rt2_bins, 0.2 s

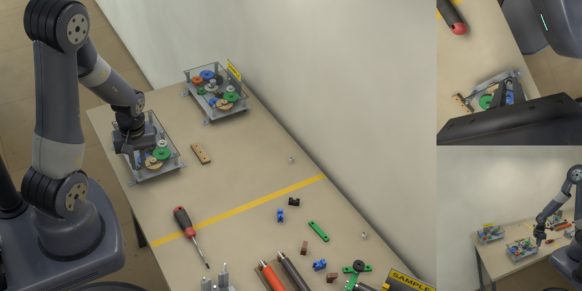R 286 160 909, 0 -1 -100, -98 17 0, 16. Base. Camera 78 -800 1907, 31 65 -70, 90 -44 -1

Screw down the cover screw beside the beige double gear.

0 128 128 127 129 129 213 218 128 128 128
